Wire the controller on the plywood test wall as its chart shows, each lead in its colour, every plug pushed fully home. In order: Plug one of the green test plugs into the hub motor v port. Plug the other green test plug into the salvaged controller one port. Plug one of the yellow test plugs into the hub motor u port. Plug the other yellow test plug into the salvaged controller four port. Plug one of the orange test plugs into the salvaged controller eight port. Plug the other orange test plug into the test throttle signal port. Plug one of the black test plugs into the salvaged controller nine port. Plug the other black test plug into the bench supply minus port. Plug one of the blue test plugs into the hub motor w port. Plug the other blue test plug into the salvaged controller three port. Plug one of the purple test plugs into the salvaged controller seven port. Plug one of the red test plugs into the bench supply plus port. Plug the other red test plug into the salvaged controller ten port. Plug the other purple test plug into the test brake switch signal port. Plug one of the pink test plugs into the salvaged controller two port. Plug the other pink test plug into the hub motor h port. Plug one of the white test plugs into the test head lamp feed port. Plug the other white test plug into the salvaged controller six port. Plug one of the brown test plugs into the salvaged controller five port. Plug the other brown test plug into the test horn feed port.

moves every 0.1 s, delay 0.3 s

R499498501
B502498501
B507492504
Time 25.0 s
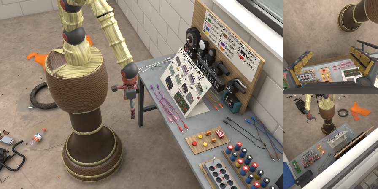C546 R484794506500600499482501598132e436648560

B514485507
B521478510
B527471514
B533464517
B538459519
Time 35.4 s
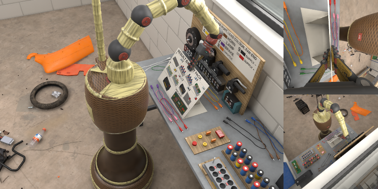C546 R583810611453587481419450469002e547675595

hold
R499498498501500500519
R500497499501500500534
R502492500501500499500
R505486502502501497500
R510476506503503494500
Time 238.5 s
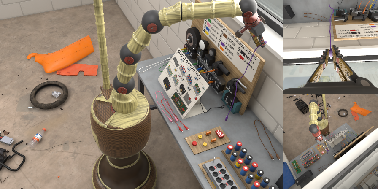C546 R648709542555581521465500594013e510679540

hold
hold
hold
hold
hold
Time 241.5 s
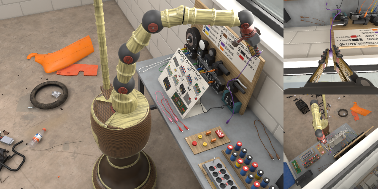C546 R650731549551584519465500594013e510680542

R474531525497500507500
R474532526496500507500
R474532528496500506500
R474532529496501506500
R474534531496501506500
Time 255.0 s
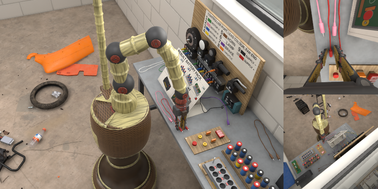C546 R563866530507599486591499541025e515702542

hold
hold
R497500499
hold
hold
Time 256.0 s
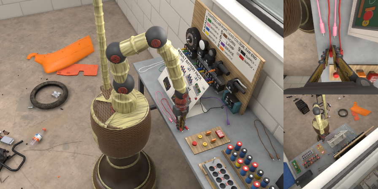C546 R562864530507599486591500541013e515702542

R521454490502476502500
R530458493502472502500
R538464498501469502500
R544474506501469501500
R548483513501471500500
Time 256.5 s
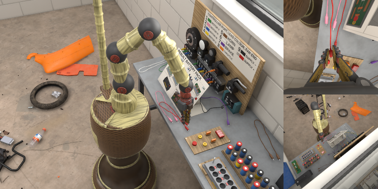C546 R569844526509599490576499565013e507690541

R549491518501473500500
R549495520500475499500
R548497521501476499500
R548497522501476499500
R546498524501477499500
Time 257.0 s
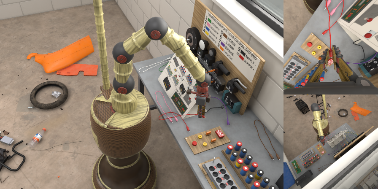C546 R594834531510599496533501595013e514688541

R545499527501478499500
R542500532501480499500
R539501535500482500500
R535502538500485500500
R531504540500487500500
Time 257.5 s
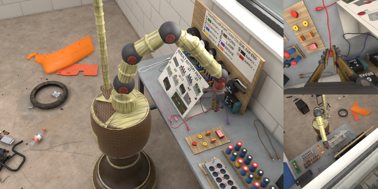C546 R621834546510599501488500599013e534698545

R524506541501489500500
R516510540501492499500
R505514537501495498500
R497517533
R493521524502499497500
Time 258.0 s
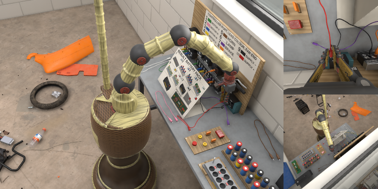C546 R636837564508600503467500594013e545706552

R495523516502500495500
R497521508503500495500
R500515502502500496500
R500508499
hold
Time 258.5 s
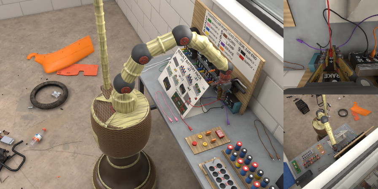C546 R636849578513599505464500593013e548711559

R499498499500500499500
hold
hold
hold
R503499501
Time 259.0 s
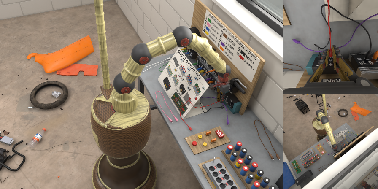C546 R636852578516598506464500593013e549713559

R507499502
R508498502
R507498502
R507498502
R509498504
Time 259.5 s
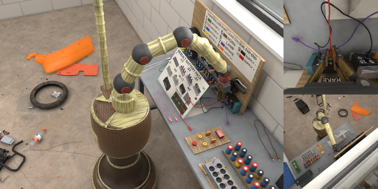C546 R638852579516598506464500593013e550713560

R512497505
R513497505501500499500
R512497505
hold
R504497502
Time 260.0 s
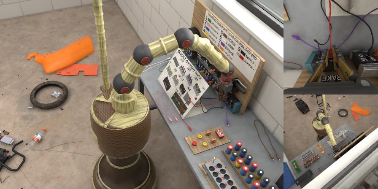C546 R641852579515599506464500593013e553716560

R500498500
R499498500
hold
hold
R498498500
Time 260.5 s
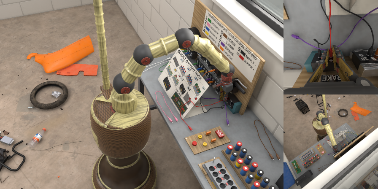C546 R641852579515599506464500593013e553716560

hold
R498498499500500500500
hold
R498498500500500500510
hold
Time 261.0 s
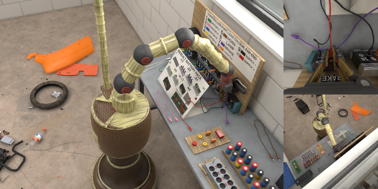C546 R641852579516598506464500593013e552715560

hold
hold
hold
R500498499
R500498499
hold
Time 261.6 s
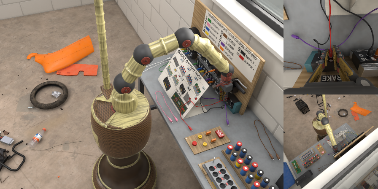C546 R641852580516599506464500593018e552715560

hold
hold
hold
hold
R499498500500500499500
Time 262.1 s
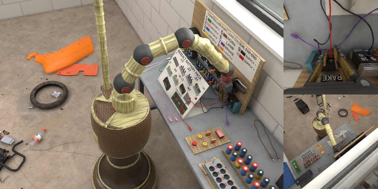C546 R641852579516599506464500593023e552715560

hold
hold
hold
R498492499
R496485498
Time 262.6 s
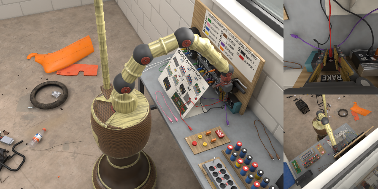C546 R641852579516598506464500593023e552715560

R495474493
R495469485
R501477470
R508490456500500501517
R510498447500501501500
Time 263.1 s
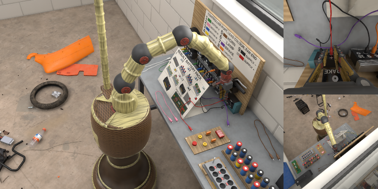C546 R640845578517598506464500593023e549711559

R507499446500504500500
R490499451500510500500
R474498457500516500500
R461496468499521500500
R452497477499524500500
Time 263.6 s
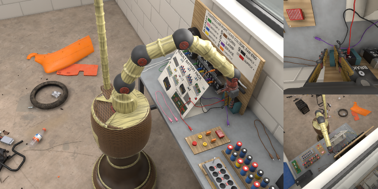C546 R642841554516598506468499595027e548709548

R448498484499526501500
R447499487499526501500
R447499488499526501500
R446499488499526501500
R447498488499526502500
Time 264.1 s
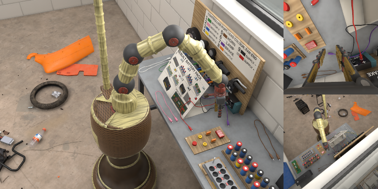C546 R620841540518598500508499600040e535700542

R447499488500527502500
R449503488500529501500
R452508488500530501500
R464516491499530502500
R477520495499529502500
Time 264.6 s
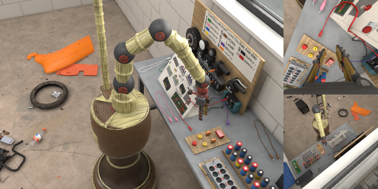C546 R593841533515599492553499585040e519692542

R489519498500522501500
R496514499500514500500
R498507499500507500500
hold
hold
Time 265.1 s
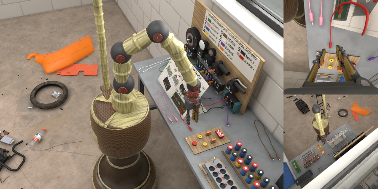C546 R579850530508599487586500551040e517694542

hold
R498506501500501500486
R498514503500502500500
R497524503500502500500
R497528503500502500500
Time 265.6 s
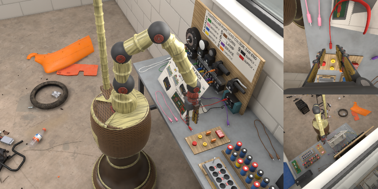C546 R579852530508599486588500548040e518695542

R496525502
R498516501500501499500
R499507500
hold
hold
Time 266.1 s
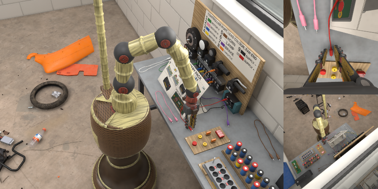C546 R578865532506599486590501545026e526703543

R499500500500500500481
hold
hold
R498500500
hold
